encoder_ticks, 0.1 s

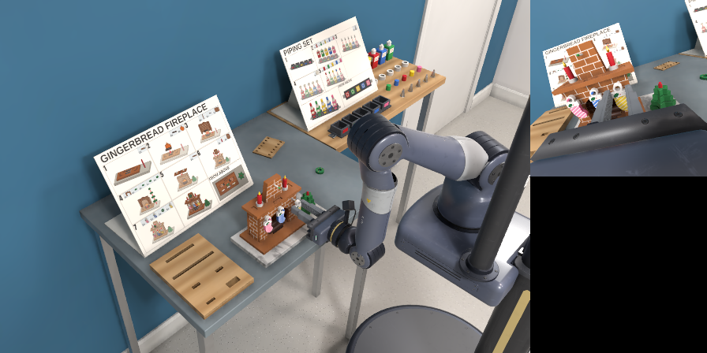R joints -71 70 109 -110 89 0, 385 291 103, 100 0 -1, 0 -100 -1, 26. Torso joints 593. Base. Camera -286 1085 1060, 55 -54 -63, -70 -71 0
1245,2844,3293,801,3066,2051,26,593,0,0,2048

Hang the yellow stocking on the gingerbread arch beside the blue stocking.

1262,2845,3287,783,3064,2047,21,593,0,0,2048
